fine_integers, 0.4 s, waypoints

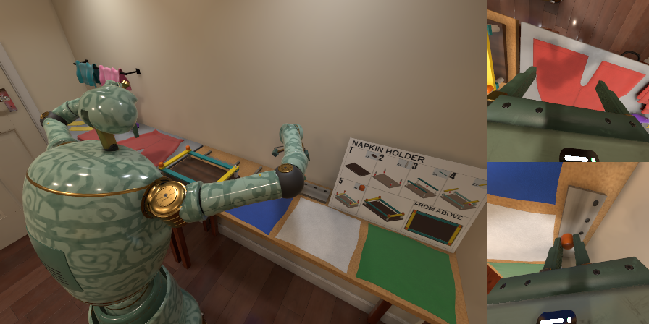R 603 -487 106, 14 -32 -94, 93 37 1, 21. L 432 355 190, 0 0 -100, 0 100 0, 110. Base. Camera -167 -610 687, 73 39 -57, 47 -88 0
60282,-48741,10629,15898,23389,-2675,2072,43238,35543,18952,17,-31400,12,11000,0,0,0

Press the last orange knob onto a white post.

57738,-34835,12550,9965,26167,-1614,0,43223,35537,18969,15,-31414,8,11000,-1,-2,-1
